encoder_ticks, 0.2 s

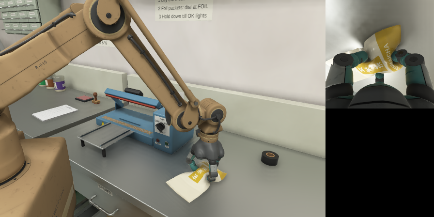R joints -9 60 144 0 90 38, 634 90 28, 0 0 -100, 87 -49 0, 58, tips 0 -39 119, 34 19 119, -34 20 119. Torso joints 159. Camera 381 -510 501, 15 92 -36, 99 -16 0
1951,2727,3688,2045,3074,2478,58,0,-39,119,34,19,119,-34,20,119,159

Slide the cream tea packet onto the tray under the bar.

1952,2707,3679,2048,3070,2474,41,0,-36,119,31,17,119,-31,18,118,159
